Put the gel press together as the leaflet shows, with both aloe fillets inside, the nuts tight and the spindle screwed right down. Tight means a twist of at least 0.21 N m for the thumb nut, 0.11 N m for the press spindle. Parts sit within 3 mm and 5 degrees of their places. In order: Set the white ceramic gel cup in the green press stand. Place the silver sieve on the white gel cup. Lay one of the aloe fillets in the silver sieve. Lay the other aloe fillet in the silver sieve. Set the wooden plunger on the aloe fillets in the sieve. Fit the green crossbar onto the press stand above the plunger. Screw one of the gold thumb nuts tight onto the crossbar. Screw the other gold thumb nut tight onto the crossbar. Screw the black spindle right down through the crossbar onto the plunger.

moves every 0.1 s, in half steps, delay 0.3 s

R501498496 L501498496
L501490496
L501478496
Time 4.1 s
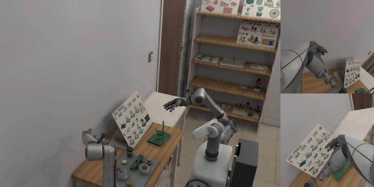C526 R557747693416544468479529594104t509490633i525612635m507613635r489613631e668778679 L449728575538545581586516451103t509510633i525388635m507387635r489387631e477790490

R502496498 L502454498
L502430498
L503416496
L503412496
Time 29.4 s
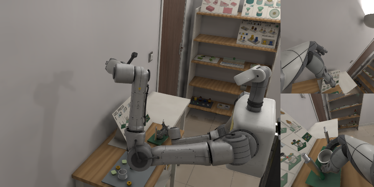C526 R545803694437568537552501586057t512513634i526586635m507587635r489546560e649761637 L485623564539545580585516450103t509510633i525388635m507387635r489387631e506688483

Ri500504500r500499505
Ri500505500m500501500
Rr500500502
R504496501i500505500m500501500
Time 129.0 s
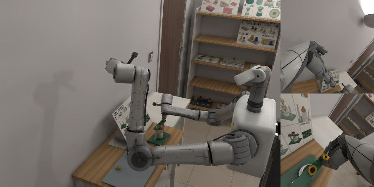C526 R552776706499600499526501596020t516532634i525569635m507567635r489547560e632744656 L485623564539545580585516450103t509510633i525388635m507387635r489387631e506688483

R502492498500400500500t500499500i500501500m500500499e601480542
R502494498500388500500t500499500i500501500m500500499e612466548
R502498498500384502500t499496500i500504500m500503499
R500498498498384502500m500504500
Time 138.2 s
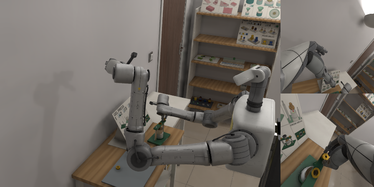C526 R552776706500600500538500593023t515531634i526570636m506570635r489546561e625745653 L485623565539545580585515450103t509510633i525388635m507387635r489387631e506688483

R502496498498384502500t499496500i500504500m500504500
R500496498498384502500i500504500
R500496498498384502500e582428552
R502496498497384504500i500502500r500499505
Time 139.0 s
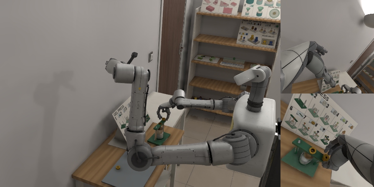C526 R552776706503600501409502542033t515526634i526576636m506574634r489545563e658728670 L485623565539545580585516450103t509510633i525388635m507387635r489387631e507688483

R498492498498392502500r500499503
R497492495496388501500
R497494495496386499500r500500501
R499494494496384499500
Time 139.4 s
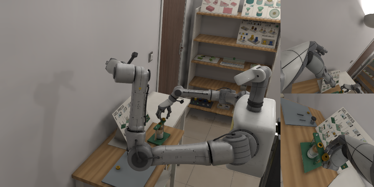C526 R552776707502600502406502467033t515526634i525575636m506575635r489544570e654715677 L485623565539545580585516450103t509510633i525388635m507387635r489387631e506688483

R499494492498392498500
R499492492498430498500
R501490492
R505492493501494496500
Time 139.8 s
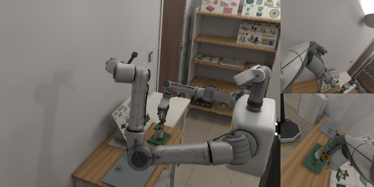C526 R552776707499600501460500408033t515526634i525575636m506575635r489543571e628711676 L485623565539545580585516450103t509510633i525388635m507387635r489387631e506688483

hold
hold
hold
hold
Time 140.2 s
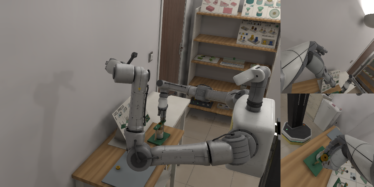C526 R552775706500600500480500402033t515526634i525575636m506575635r489543571e613707672 L485623565539545580585516450103t509510633i525388635m507387635r489387631e506688483

R503500496t501504500i500496500m500496500
R505504497500502502500t501505500i500494500m500495500
Rt501505500m500495500
R505500495500508500500t500503499i500498499m500498499
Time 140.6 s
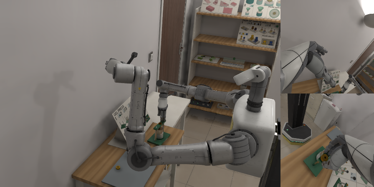C526 R551775706501600500480501402033t515526634i525575636m506575635r489543571e612707672 L485623565539545580585515450103t509510633i525388635m507387635r489387631e507688483

R503498496500546500500t501514496i499494498m500494498r500500498
R503498496502588500500t502524492i499489496m500490496r500500497
R506496497502610502500t503530489i498486495m500488495r500500497e658532526
R507496495499616504500t503529489i498485495r500500497
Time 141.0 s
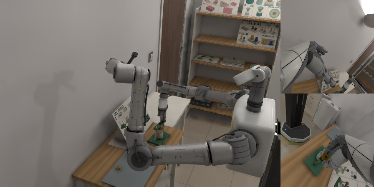C526 R551777707501600500474500403024t515530634i525570635m506570635r489543571e613708672 L485623565539545580585516450103t509510633i525388635m507387635r489387631e506688483

R505496495499612504500t503528490i498484495r500500497
R503496492500608502500t502524492i498485496r500500497
R502498488500606502500t501521493i498487497m500492497r500500497e572546478
R499498490501608504500t501518494i498489497m500494498r500501497e545592452
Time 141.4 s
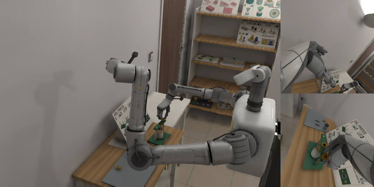C526 R552777707502600501414502450019t516533633i526570635m507567634r489544567e642713677 L486623565539545580585516450103t509510633i525388635m507387635r489387631e506688483

R501496492501612504500t501513496i498492498m500497499r500501497e514608441
R499496492504614503500t500509497i499494498m500498499r500501497e482600441
R497498492504614501500t500506498i499495498m500499499r500501498
R497498492502614500500t500506499i499494498
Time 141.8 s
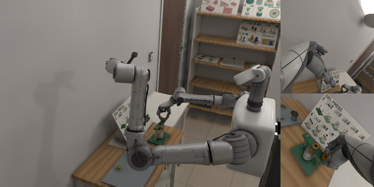C526 R552777707502600499403502525019t516533634i526569636m507567634r489544563e659722673 L485623565539545580585516450103t509510633i525388635m507387635r489387631e506688483

R497498494502616500500t500510498i499493498m500497499r499502499
R497498494502616498500t501517495i498490497m500494497
R497496495503616496500t502521494i498489497m499493498
R497496495503614496500t501518495i498490498e365504457
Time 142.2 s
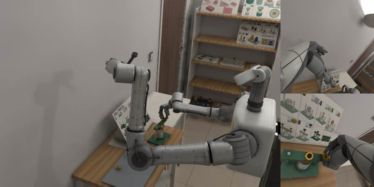C526 R552777707499600499453501588021t515532634i526570635m507568634r489545561e652740662 L485623565539545580585516450103t509510633i525388635m507387635r489387631e506688483

R497494495503582496500t501508498i500496499m500498499
R497490495t500499500i501500500m501501500
R498488498502474498500i500501500m501501500
R500490500500422500500t500499500m500501500
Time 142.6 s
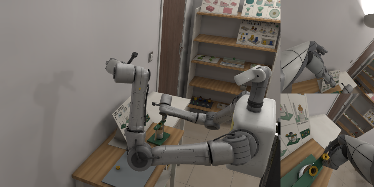C526 R552777706499600499531501595020t516532634i526569636m506567634r488547560e628747651 L485623564539545580585516450103t509510633i525388635m507387635r489387631e507688483

R502494498500394500500t500499500i500501500m500500499e609488543
R503496496500386500500t500498500i500502500m500501499
R502498498500386502500t499496499i500504499m500503499
R502498498498384502500t499497500m500503500
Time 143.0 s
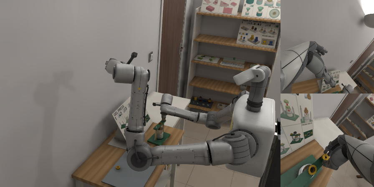C526 R552775706500600500503500600024t515530634i526570636m507570635r488547560e631747652 L485623565539545580585516450103t509510633i525388635m507387635r489387631e507688483

R502496498497384504500i500502500e575428555
R502494498497386504500m500502501r501498505
R504496499497388504500i500501500r501497507
R502494500497390504500i500501500m500502501r501497507
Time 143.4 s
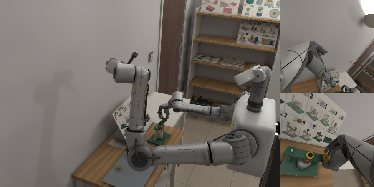C526 R552776706502600500428501569031t515527634i526574635m507573634r488547560e652739663 L485623565539545580585516450103t509510633i525388635m507387635r489387631e507688483

R502494502497392504500r500499506e453444532
R500494500498392502500
R498494498496388501500r500500503
R499492496496386501500
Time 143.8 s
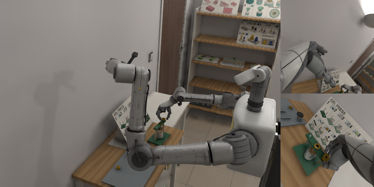C526 R552776706502600501400502496032t515527634i526575635m507575635r490543567e658721674 L485623565539545580585516450103t509510633i525388635m507387635r489387631e507688483

R497492495498386500500
R499494494498384498500
R499492492498408498500
R499490490498454498500
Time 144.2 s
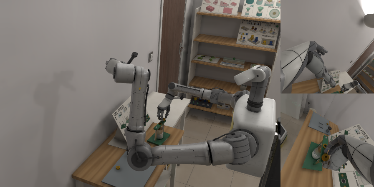C526 R552776707499600501434500425033t515527634i526575635m507575635r489543571e639715676 L485623565539545580585516450103t509510633i525388635m507387635r489387631e507688483

hold
R509494495500498498500
hold
hold
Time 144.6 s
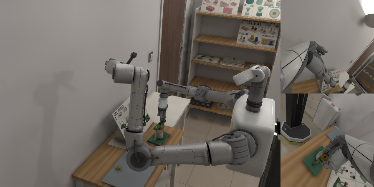C526 R551776707499600500479500402033t515527634i526575635m507575635r490543571e614708672 L484624565539545580585515450103t509510633i525388635m507387635r489387631e506688483

R501502494t501503500i500497500m500497500
R501504494t501505500i500495500m500495500
R503502494502502498500m500495500
R505498495502510498500t500501500i500498500m500499500
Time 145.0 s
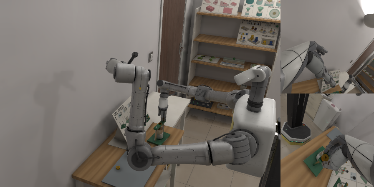C526 R552776707500600500480500402033t515527634i526575635m507575635r490543571e613708672 L485623565539545580585516450103t509510633i525388635m507387635r489387631e507688483

R505498495502546500500t501509498i499497499m500497499r500500499
R505498497500588500500t502522493i498491497m500491496r500500497
R506496497500610502500t504533487i498485495m499486493e649536521
R506496497500616502500t503531487m499488494r500500497
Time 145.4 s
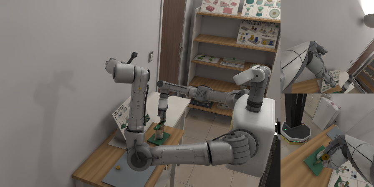C526 R552777707501600501473501404025t515530634i526571635m507571635r490543571e614709672 L485623565539545580585516450103t509510633i525388635m507387635r489387631e506688483

R505496495501614504500t503530488i498484495m499487495r500500497
R503496492501612504500t502527489r500500497e604524490
R501496492501608504500t502526490i497485495m500488495r500500497e571554471
R499496492501608504500t501522492i497487496m501490496r500501497e538576459
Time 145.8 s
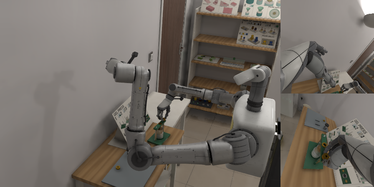C526 R552777707503600501413503450019t516534633i526570635m506568634r490543568e642716676 L486623565539545580585516450103t509510633i525388635m507387635r489387631e506688483

R499496494501612504500t501518494i498489497m501492497r500501497e509586451
R499496494504614503500t500516495i498491497m501493497r500501497
R499496494504614501500t500514496m500494498
R499496496504616501500t500513496i498491498m500494498r500501498
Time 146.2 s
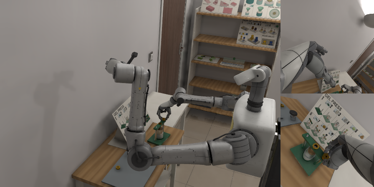C526 R552777707502600499404502527019t516534633i526570635m506568634r490544564e659725672 L485623565539545580585515450103t509510633i525388635m507387635r489387631e506688483

R499496496502616498500t500514496
R501496496502616498500t500516495r499502499
R500498498502616498500t500516495i499491497
R501496496503612496500t500513496i499493498m500495498e366502459
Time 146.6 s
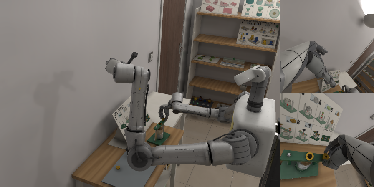C526 R552777706500600499455501589020t516533634i525570635m507568635r489545561e651741661 L485623565539545580585516450103t509510633i525388635m507387635r489387631e506688483

R501492496503578494500t500506498i500497499m500498499r500499500
R501488496503530496500t500501500i500501500m500501500r501499500
R502488498502470498500t500499500
R502490500500418500500i499501500m500501500
